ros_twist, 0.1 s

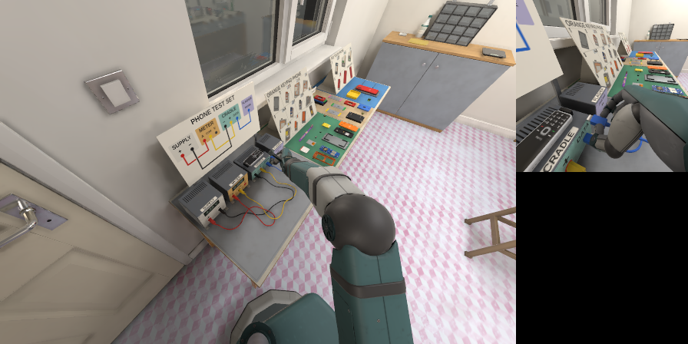R 292 718 73, -31 60 -74, 89 46 0, 6, tips 17 31 107, 18 60 108, 6 45 63. Base. Head 64 52. Camera -27 241 696, 27 55 -79, 90 -44 0

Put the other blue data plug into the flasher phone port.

twist: {linear: {x: 0.130, y: -0.058, z: -0.002}, angular: {x: -0.01, y: -0.02, z: -0.22}}
gripper: {position: 0.002}
thumb: {thumb_x: 0.000, thumb_y: 0.000, thumb_z: 0.000}
index: {index_x: 0.000, index_y: 0.000, index_z: 0.000}
middle: {middle_x: 0.000, middle_y: 0.000, middle_z: 0.000}
cmd_vel: {linear: {x: 0.002, y: 0.000}, angular: {z: 0.16}}
head: {pan: 0.00, tilt: 0.00}
